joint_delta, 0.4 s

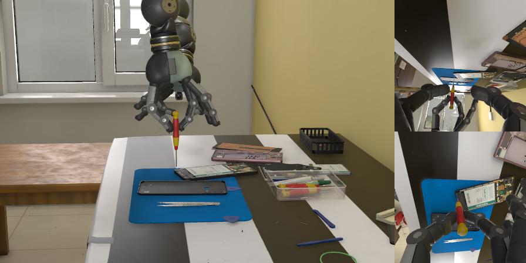R joints 97 -20 -119 103 -66 -4 -158, 330 93 805, 12 -10 -99, 98 16 10, 6, tips 0 -12 144, 23 78 145, 0 11 146, -23 78 145. L joints 75 81 -118 112 -30 24 -63, 348 270 788, 0 -71 -71, 100 0 0, 29, tips 0 24 129, 23 -102 129, 0 -23 131, -23 -103 129. Torso joints 727. Base. Camera 321 -1054 1051, 4 97 -22, 100 -4 0

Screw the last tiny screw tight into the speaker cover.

R491497489491507494496494t500518491i500500500m500471484r500500500 Lt500500500i500501501m500500500r500500500 B500500500
